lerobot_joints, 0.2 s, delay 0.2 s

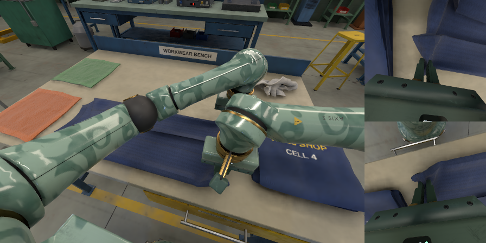R joints 99 17 -92 120 -129 109 65, 367 -20 882, 0 0 -100, -6 100 0, 8. L joints 80 -1 -59 71 110 -141 -62, 553 -16 880, 2 2 -100, -5 100 2, 8. Torso joints 238. Base. Head 19 49. Camera 184 25 1269, 63 21 -75, 32 -95 0
{"right_j1.pos": 98.7, "right_j2.pos": 17.4, "right_j3.pos": -91.6, "right_j4.pos": 120.2, "right_j5.pos": -129.3, "right_j6.pos": 108.9, "right_j7.pos": 64.7, "right_grip.pos": 7, "left_j1.pos": 79.5, "left_j2.pos": -1.5, "left_j3.pos": -59.0, "left_j4.pos": 70.9, "left_j5.pos": 109.8, "left_j6.pos": -141.5, "left_j7.pos": -62.5, "left_grip.pos": 7, "t1.pos": 237.6, "forward.pos": 0.0, "left.pos": 0.0, "turn_left.pos": 0.0, "pan.pos": 18.8, "tilt.pos": 48.7}

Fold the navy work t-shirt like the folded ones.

{"right_j1.pos": 103.4, "right_j2.pos": 11.8, "right_j3.pos": -87.2, "right_j4.pos": 116.0, "right_j5.pos": -124.7, "right_j6.pos": 112.9, "right_j7.pos": 64.0, "right_grip.pos": 6, "left_j1.pos": 88.2, "left_j2.pos": 5.3, "left_j3.pos": -64.7, "left_j4.pos": 75.6, "left_j5.pos": 123.4, "left_j6.pos": -141.6, "left_j7.pos": -58.7, "left_grip.pos": 6, "t1.pos": 237.3, "forward.pos": 0.1, "left.pos": -0.2, "turn_left.pos": 0.0, "pan.pos": 18.8, "tilt.pos": 48.6}
